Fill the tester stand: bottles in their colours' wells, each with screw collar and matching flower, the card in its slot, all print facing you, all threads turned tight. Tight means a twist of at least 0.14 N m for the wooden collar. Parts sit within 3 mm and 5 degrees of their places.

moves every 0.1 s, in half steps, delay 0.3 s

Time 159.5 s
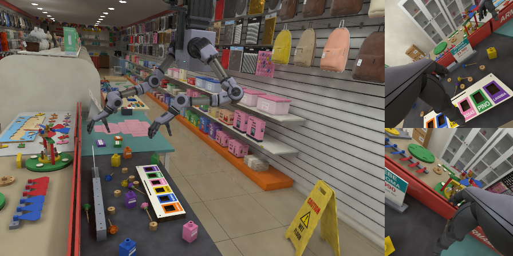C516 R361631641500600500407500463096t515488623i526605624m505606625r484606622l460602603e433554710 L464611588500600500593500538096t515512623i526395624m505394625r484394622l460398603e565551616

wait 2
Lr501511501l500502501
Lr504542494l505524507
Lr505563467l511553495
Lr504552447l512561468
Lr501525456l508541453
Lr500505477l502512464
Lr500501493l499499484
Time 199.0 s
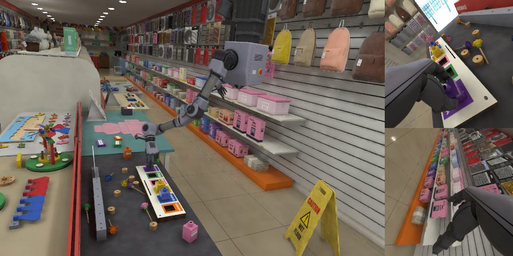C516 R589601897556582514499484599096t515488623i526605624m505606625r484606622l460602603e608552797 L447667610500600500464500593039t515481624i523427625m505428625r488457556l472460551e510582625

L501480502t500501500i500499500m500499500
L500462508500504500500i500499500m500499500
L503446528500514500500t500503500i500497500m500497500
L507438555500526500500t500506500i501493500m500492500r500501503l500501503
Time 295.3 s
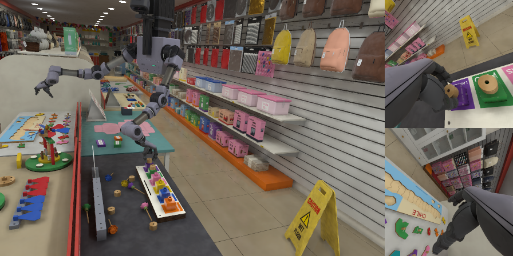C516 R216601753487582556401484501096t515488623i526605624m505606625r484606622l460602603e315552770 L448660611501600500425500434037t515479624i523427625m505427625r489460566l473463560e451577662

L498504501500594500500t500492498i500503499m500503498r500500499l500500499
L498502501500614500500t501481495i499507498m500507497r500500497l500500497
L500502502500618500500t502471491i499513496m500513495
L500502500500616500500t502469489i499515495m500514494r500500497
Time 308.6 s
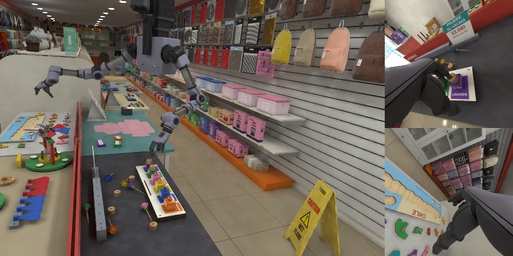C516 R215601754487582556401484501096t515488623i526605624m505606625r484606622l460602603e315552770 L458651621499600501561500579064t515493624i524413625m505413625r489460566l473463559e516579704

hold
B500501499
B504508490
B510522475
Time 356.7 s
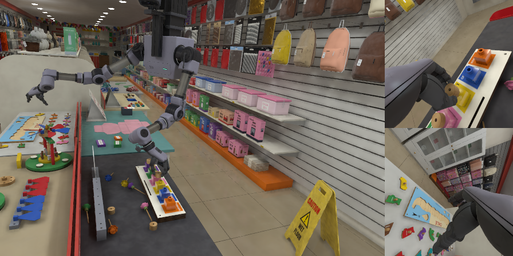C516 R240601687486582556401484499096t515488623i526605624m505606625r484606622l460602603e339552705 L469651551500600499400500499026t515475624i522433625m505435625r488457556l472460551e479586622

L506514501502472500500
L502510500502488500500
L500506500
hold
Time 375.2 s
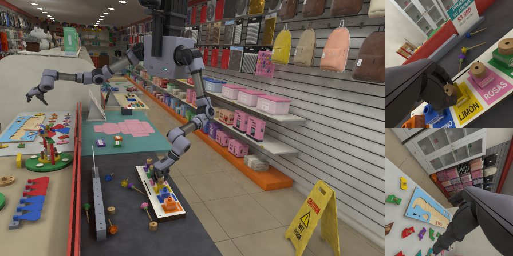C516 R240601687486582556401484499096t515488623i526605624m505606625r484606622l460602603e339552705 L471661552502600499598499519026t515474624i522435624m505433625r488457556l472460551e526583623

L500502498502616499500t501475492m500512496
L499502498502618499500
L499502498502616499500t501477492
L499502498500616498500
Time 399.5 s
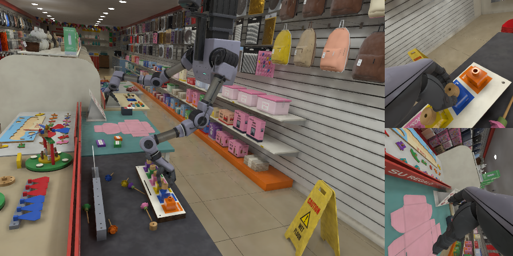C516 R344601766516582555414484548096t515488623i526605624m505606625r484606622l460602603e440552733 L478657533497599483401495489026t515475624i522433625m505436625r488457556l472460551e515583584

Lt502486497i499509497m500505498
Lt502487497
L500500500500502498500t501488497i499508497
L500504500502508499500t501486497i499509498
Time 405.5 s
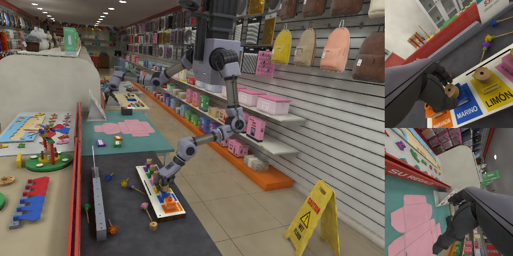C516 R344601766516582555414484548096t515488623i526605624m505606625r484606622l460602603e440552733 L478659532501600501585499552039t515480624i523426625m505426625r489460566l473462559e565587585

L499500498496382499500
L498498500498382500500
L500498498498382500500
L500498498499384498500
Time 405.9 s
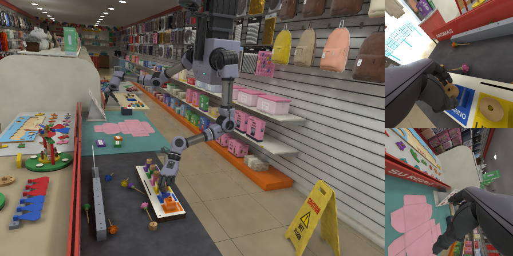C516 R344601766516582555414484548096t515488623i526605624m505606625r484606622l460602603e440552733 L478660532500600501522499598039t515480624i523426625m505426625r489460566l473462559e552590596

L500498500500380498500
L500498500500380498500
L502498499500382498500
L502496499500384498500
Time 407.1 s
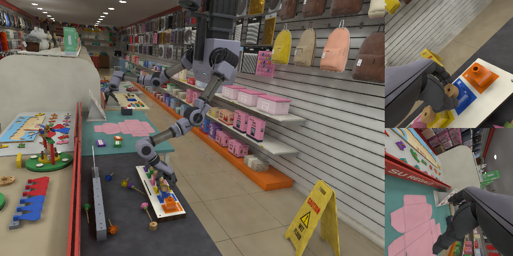C516 R344601766516582555414484548096t515488623i526605624m505606625r484606622l460602603e440552733 L479659532500600500402500481039t515480624i523426625m505426625r489460566l473462559e508578575

L500500500500518500500t500496500i500505500m500505500
L500502498500554500500t500496500i500504500m500505500
L500502500500594502500t500501500i500501500m500501500
L499502504500612500500t501487497i500506498m500505498r500500499l500500499
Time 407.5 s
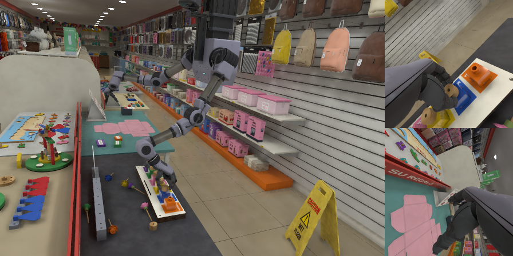C516 R344601766516582555414484548096t515488623i526605624m505606625r484606622l460602603e440552733 L479659532500600500401500485032t515477624i523430625m505430625r489460566l473462559e509579576

L500502502498616500500t502475492i499511496m500511495r500500497l500500497
L498502500498618500500t502468488i499515495m500514494
L500502502500616500500t502471489r500500497
L500502502500618502500t502470489i499515495m500515494r500500497l500500498
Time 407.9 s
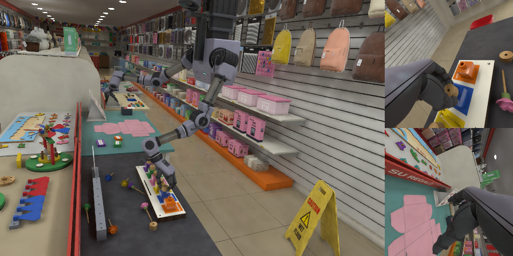C516 R344601767516582555414484548096t515488623i526605624m505606625r484606622l460602603e440552733 L479659531500600501409500542028t516476624i522433625m505432625r489460566l473462559e518585586

L502502500500614502500t503472490i499515496l500500498
L502500500500616502500t502473490i499514496m500514495r500500497l500500498
L502502500500616502500t502475492i499512497m500512496r500500497l500499498
L502502500500610502500t502478493i499510497m500510496l500499498
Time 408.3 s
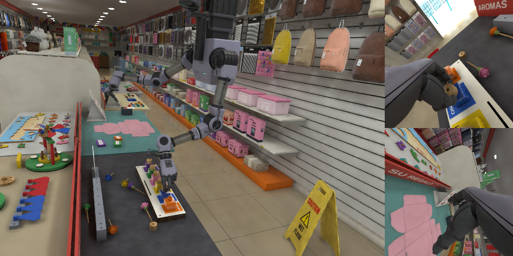C516 R344601766516582555414484548096t515488623i526605624m505606625r484606622l460602603e440552733 L478660532501600501474499597025t515473624i522434625m505433625r489460562l473462556e539590596

L502502500500604502500t501482495i499508498m500509497r500499497l500499498
L502502499500602502500t501484495i499507498m500508497l500499498
L502502499501600502500t501485496m500507498
L500502498502598500500t501484496r500499499
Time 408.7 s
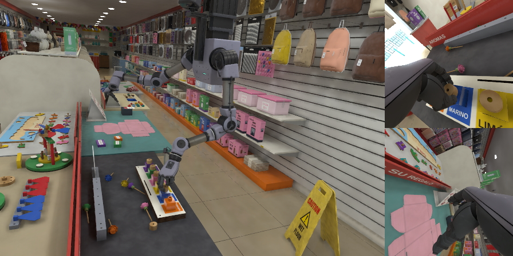C516 R344601766516582555414484548096t515488623i526605624m505606625r484606622l460602603e440552733 L478660532501600500555499584025t515473624i522435625m505433625r489460559l473461553e558589593

L500502498502600500500t501480495i499509498m500509497r500498499l500499499
L500502498502604500500t501477493i499510497m500510496
L502502499502606500500t501476493
L500502498502612500500t501477493
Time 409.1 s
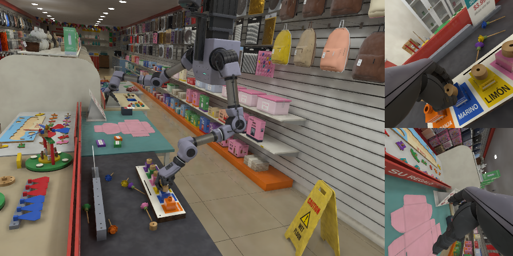C516 R344601766516582555414484548096t515488623i526605624m505606625r484606622l460602603e440552733 L478660532501600499597499526026t516474624i522435625m505433625r488459557l472460551e566586579

L501502496502616500500
L499502496502616499500
L499502498502616499500
L499502498502618499500
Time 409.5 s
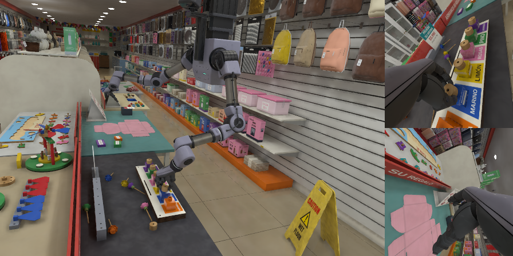C516 R344601766516582555414484548096t515488623i526605624m505606625r484606622l460602603e440552733 L479660533501600499586499448025t516474624i522435625m505433624r488457556l472460551e558581562

L499502498500616498500m500511496
L498502500500618498500i499511497
L498502501501616496500t501477493
L498500501501610496500
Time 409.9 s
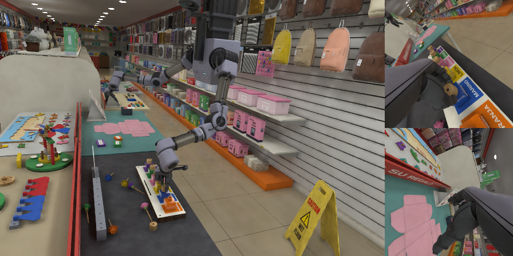C516 R344601766516582556414484548096t515488623i526605624m505606625r484606622l460602603e440552733 L479660532499600499517499401025t516473624i522434625m505433624r488457556l472460551e532579558

L498500501500572498500
hold
Lt501479493
hold
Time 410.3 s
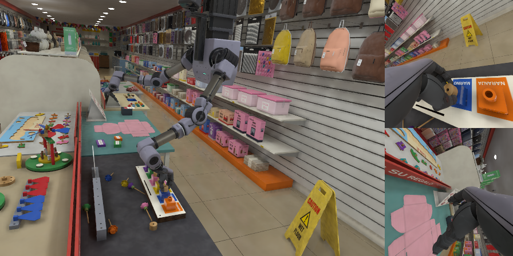C516 R344601766516582555414484548096t515488623i526605624m505606625r484606622l460602603e440552733 L479660531499600500437500422025t515473624i522434625m505433625r488457556l472460551e509574564

Lt500487497i500507499m500507498
L500500502500496500500t500495499i500502499m500503499
L500500502500486500500t500501500i500499500m500499500
L500500502500446500500
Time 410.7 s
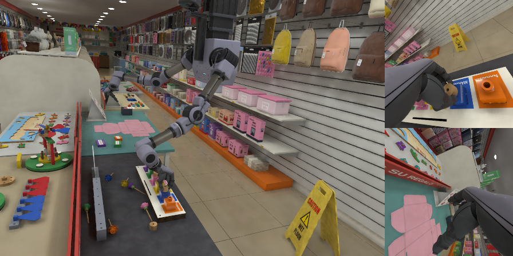C516 R344601766516582555414484548096t515488623i526605624m505606625r484606622l460602603e440552733 L479660531500600500429500429025t515473624i522434625m505433625r488457556l472460551e507573565

L500500502500406500500i500499500m500499500
L502498500500386500500t500501500i500499500
L502498500500384502500t500502500i500497500m500497500
L500500500501384502500t500504500i500496500m500496500
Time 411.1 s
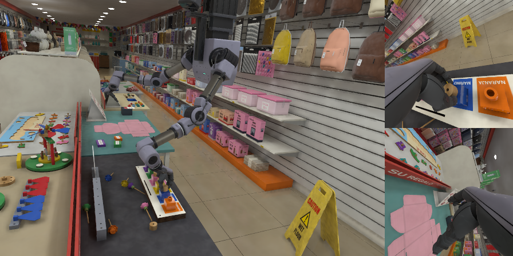C516 R344601767516582555414484548096t515488623i526605624m505606625r484606622l460602603e440552733 L479660532500600500451500413029t515475624i522432625m505431625r488457556l472460551e510574563

L500500502501382502500t501503500m500497500
L500498502501382502500r500501503l500501502
L500498502501384502500t500501500r500501505l501502505
L500500502500382502500i500499500r500501505l501503505
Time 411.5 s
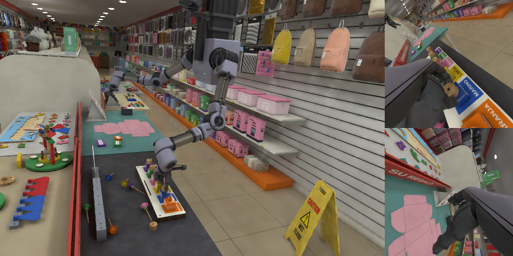C516 R344601766516582555414484548096t515488623i526605624m505606625r484606622l460602603e440552733 L479660532501600499535499406036t515478624i523429625m505427625r488457556l472460551e533579558

L500500502499382504500r500501506l500502506
L498498501499388504500r500501505
L496498499499394504500r500501504l500500503
L496498499497400503500
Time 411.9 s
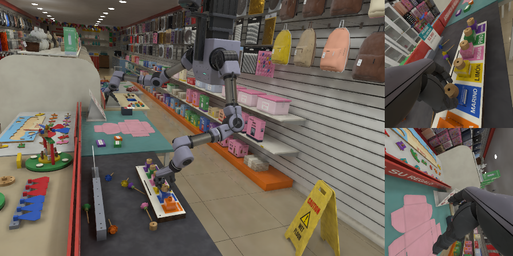C516 R344601766516582555414484548096t515488623i526605624m505606625r484606622l460602603e440552733 L479660532502600500594498465038t515480624i523427625m505427625r488458561l473462555e558582563

L498500500498402501500r500501501
L498500501498400500500
L498500500496398499500r500500501
L498498500496394499500
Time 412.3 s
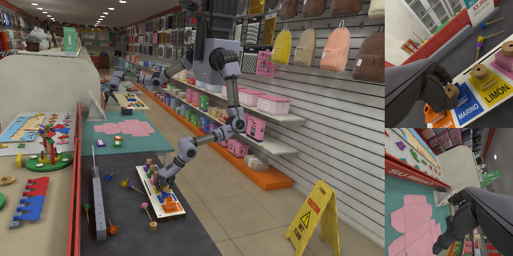C516 R344601766516582555414484548096t515488623i526605624m505606625r484606622l460602603e440552733 L478660532501600501591499542038t515480624i523426625m505427625r489460565l473463559e566586580

L498498500496388499500
L497500497498384500500
L497500497498382500500
L501498496499384498500
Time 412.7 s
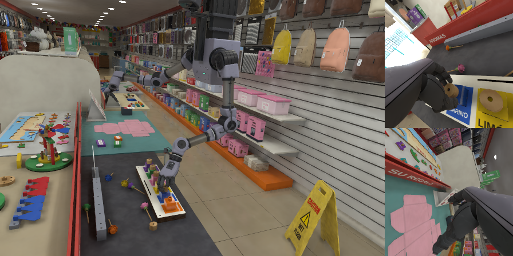C516 R344601766516582556414484548096t515488623i526605624m505606625r484606622l460602603e440552733 L478660532500600501537499593038t515480624i523426625m505427625r489460566l473462559e557589594

L500498498499382498500
L500498498499382498500
L500498498499384498500
L502496499500384498500
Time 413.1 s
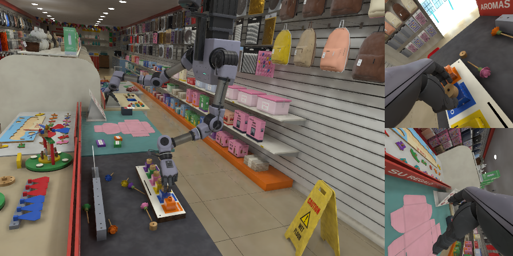C516 R344601766516582556414484548096t515488623i526605624m505606625r484606622l460602603e440552733 L479660532499600501452499588038t515480624i523426625m505427625r489460566l473462559e537590595

L500496500502382499500
L502496499503392497500
L500496498501436496500
L502498500500476498500
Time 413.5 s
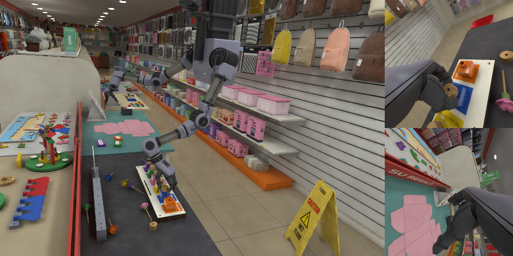C516 R344601766516582555414484548096t515488623i526605624m505606625r484606622l460602603e440552733 L479660532499600499402499521038t515480624i523426625m505427625r489460566l473462559e517584585

hold
hold
L500500498502506500500t500498500i500502500m500502500
L500500500500510500500t500496500i500504500m500504500
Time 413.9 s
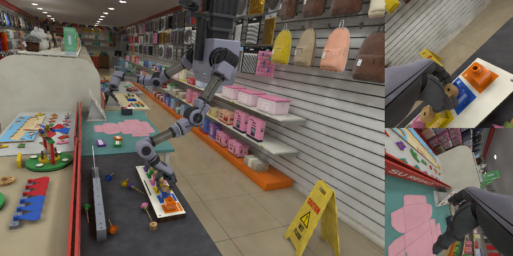C516 R344601766516582555414484548096t515488623i526605624m505606625r484606622l460602603e440552733 L479660532500600499402500480038t515480624i523426625m505427625r489460566l473462559e508578575

L500500500500510500500t500496500i500504500m500504500
L498500501500518500500t500496500i500504500m500504500
L498500500500554500500t500501500i500504500m500504500
L500502500500594500500t500495499i500502499m500502499
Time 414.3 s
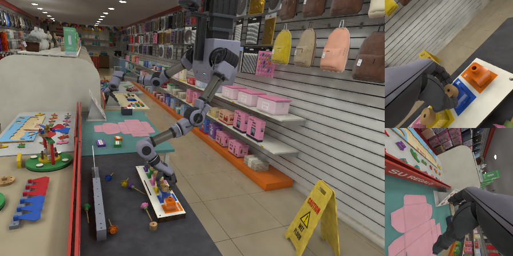C516 R344601766516582555414484548096t515488623i526605624m505606625r484606622l460602603e440552733 L479660532500600500401500485034t515478624i523429625m505429625r489460566l473462559e509579576

L500504502500612500500t501482495i499508498m500508497r500500497l500500498
L498502501498614500500t503468489i499513496m500512495
L498502500498618501500t503467487i499516495m500514494r500500497l500500497
L500502500500616502500t503468488i499517495m500516494r500500497
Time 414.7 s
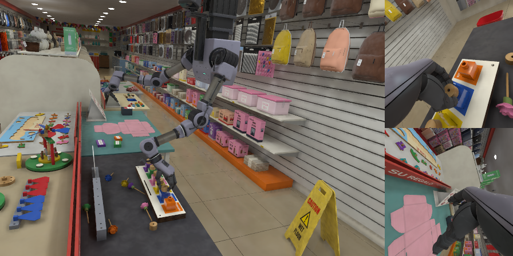C516 R344601767516582555414484548096t515488623i526605624m505606625r484606622l460602603e440552733 L479660531500600501406500533029t515476624i522432625m505432625r489460566l473462559e514583583

L500502500500616500500i499518495r500500497l500500498
L500502500498618501500l500500498
L500502502500616502500t504471489i499516495m500514494r500500497l500500498
L502502500500616502500t504474491i499513496m500512496l500499498
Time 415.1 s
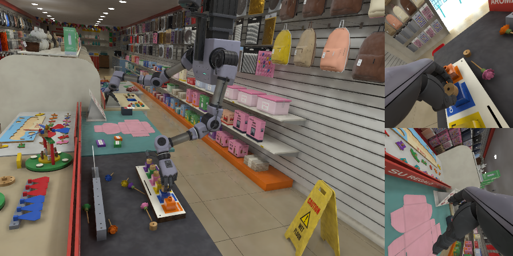C516 R344601766516582555414484548096t515488623i526605624m505606625r484606622l460602603e440552733 L478660532501600501464499593026t514473623i522432625m505433624r489460562l473462556e533589595

L500502500500610502500t504477493i499512497m500510496r500499497l500499498
L500502500500604502500t503480494i499510497m500509497l500499498
L500500500501602502500t503482495m500508497r500499498l500499498
L500502500501600502500i499509497r500499498
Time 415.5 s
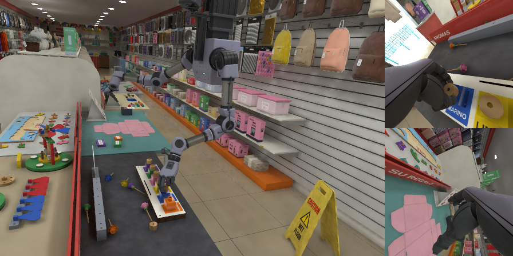C516 R344601766516582555414484548096t515488623i526605624m505606625r484606622l460602603e440552733 L478661532501600500546499589026t515474624i522433625m505433625r489460559l473462554e554590595

L500502500501596502500t502481494i499510497l500499499
L500500502502598500500t502478493i499511497m500509497r500499499l500499499
L500500502502602500500t502474491i499513496m500511496r500499500
L500502500504608501500t503472490i499515496m500512495
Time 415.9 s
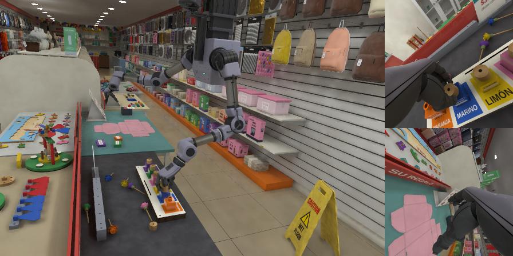C516 R344601766516582555414484548096t515488623i526605624m505606625r484606622l460602603e440552733 L479661532501600499594499533026t516474624i522433625m505433624r488458556l472461551e565587583

L500502500504612499500
L500500500502616499500
L500500500502616500500
L502502500502616499500t502474491m500512496
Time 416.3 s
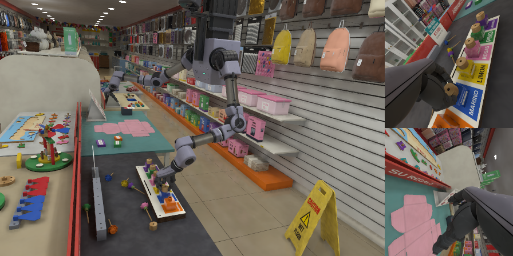C516 R344601766516582555414484548096t515488623i526605624m505606625r484606622l460602603e440552733 L479661532501600499591499458026t515473624i522432625m505433624r488457556l472460551e562582566

L502502500503616497500
L502502500503618497500t502476492i499514496m500511496
L502502500500616498500t503477493i499513496
L502500500500618498500t503478493m500511496
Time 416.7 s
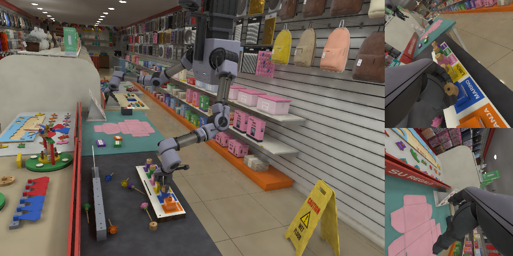C516 R344601766516582555414484548096t515488623i526605624m505606625r484606622l460602603e440552733 L479661532499600499526499404026t515473624i522432625m505433625r488457556l472460551e538580558

L502500500499608496500t503479494i499513497
L500500500499568496500i499512497m500510496
L500500500499526498500
hold
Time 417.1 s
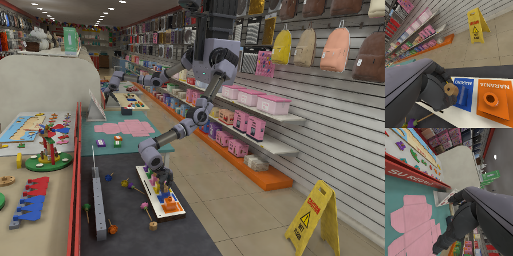C516 R344601766516582556414484548096t515488623i526605624m505606625r484606622l460602603e440552733 L479661532499600500445500417026t515473624i522432625m505433625r488457556l472460551e512574562

Lt502481494i499510497m500508497
Lt501485496i499508498m500506498
L502500500500496500500t500495499i500503499m500502499
L502500500500484500500t500501500i500499500m500499500
L502500500500446500500
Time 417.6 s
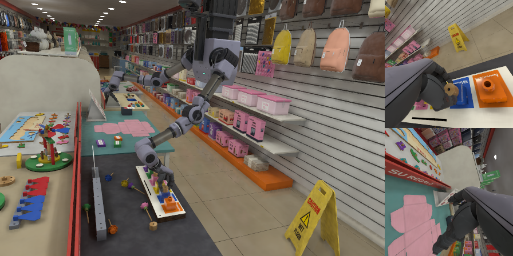C516 R344601766516582555414484548096t515488623i526605624m505606625r484606622l460602603e440552733 L479661532500600500429500430026t515474624i522432625m505433625r488457556l472460551e506573565

L500498500500408500500t501500500i500499500
L502498499500390500500t501500500i500499500m500499500
L502500500501384502500t501502500i500497500m500497500
L501500502501382502500t500504500i500496500m500496500
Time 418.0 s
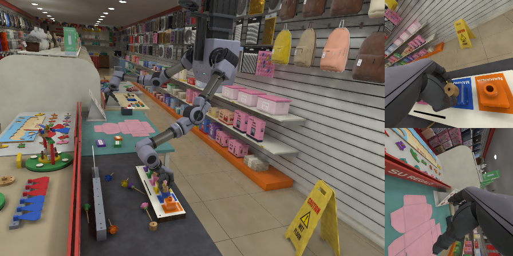C516 R344601767516582555414484548096t515488623i526605624m505606625r484606622l460602603e440552733 L479661532500600499443500418029t515476624i522431625m505432625r488457556l472460551e509574563

L500498500501382502500t500503500m500496500
L500498502501382502500t500502500i500499500m500498500r500501503l500501502
L500500502501384504500t500501500m500499500r500501505l500501504
L500500502501382504500r500501505l500501505
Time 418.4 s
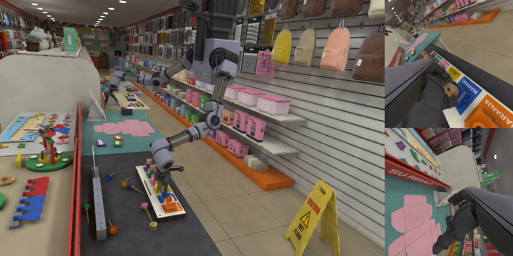C516 R344601766516582555414484548096t515488623i526605624m505606625r484606622l460602603e440552733 L479661532501600499522498402034t515478624i523428625m505429625r488457556l472460551e532579558

L500500502500384502500r500501505l500501505
L498498501500390502500i500499500r500501505l500501504
L495498503499394504500r500501504l500501504
L498498501497398503500r500501503
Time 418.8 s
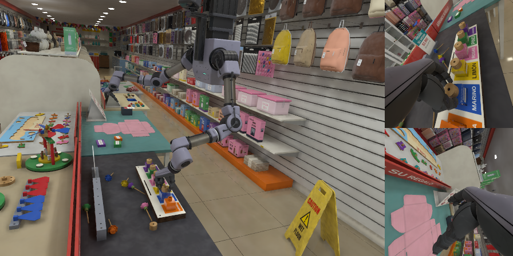C516 R344601766516582555414484548096t515488623i526605624m505606625r484606622l460602603e440552733 L479661532502600500589499453038t515480624i523427625m505427625r488458560l473461554e558581563

L498500501498402501500
L498500501498402501500
L496500499496402501500
L496500499496400499500
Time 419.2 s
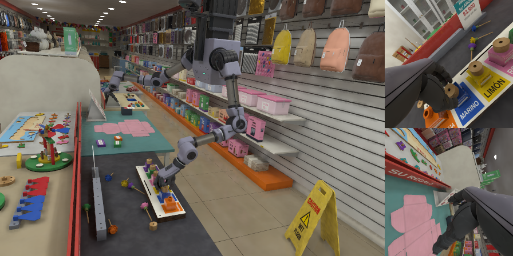C516 R344601766516582555414484548096t515488623i526605624m505606625r484606622l460602603e440552733 L479661532501600501596499529038t515480624i523426625m505427625r489460565l473462559e566586579

L496500499498394500500
L499498498498386500500
L499498498498384500500
L499498498498392500500
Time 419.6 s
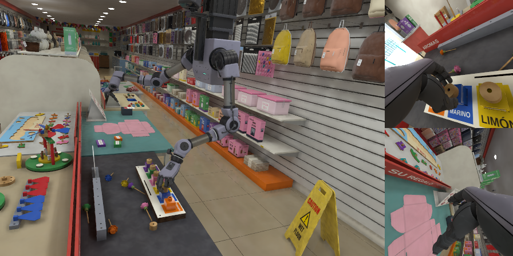C516 R344601766516582555414484548096t515488623i526605624m505606625r484606622l460602603e440552733 L478661532500600501552499586038t515480624i523426625m505427625r489460566l473462560e558589593

L498498500499434498500
L500498500499474498500
hold
hold
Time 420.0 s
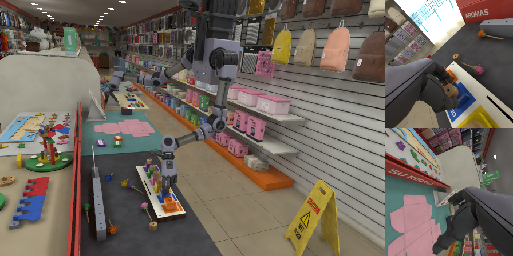C516 R344601766516582556414484548096t515488623i526605624m505606625r484606622l460602603e440552733 L478661531499600501472499596038t515480624i523426625m505427625r489460566l473462560e539590596

L500500500500504498500t500499500i500501500m500501500
L500500500500510498500t500495500i500505500m500504500
L500500500500512500500t500492500i499508500m500508500
L500500500500518500500t500490500i499510500m500510500
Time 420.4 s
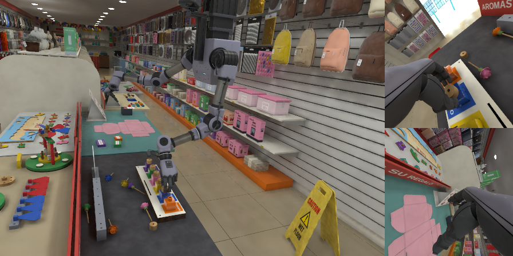C516 R344601766516582555414484548096t515488623i526605624m505606625r484606622l460602603e440552733 L478661531500600500461500592038t515480624i523426625m505427625r489460566l473462560e536590596

L500500500500550500500t500498500i500499500m500499500
L500502500500586500500t501487496i500502498m500503497r500500498l500500498
L503504503500602500500t502475491i500507497m500508495r500500497
L502502500500606502500t503468488i499514496m500514494l500500497
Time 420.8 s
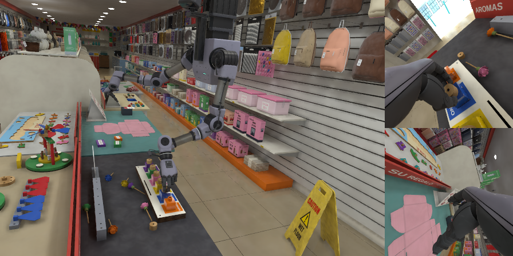C516 R344601766516582555414484548096t515488623i526605624m505606625r484606622l460602603e440552733 L478661532500600500470500595029t515476625i522433625m505432626r489460566l473462560e538590596

L500500500500604502500t502471489m500515494r500500497
L502502500500604502500t502470489i499516496m500518494r500500497l500500498
L502502500500602500500t502470488l500500498
L502502499502598500500r500500497l500500498
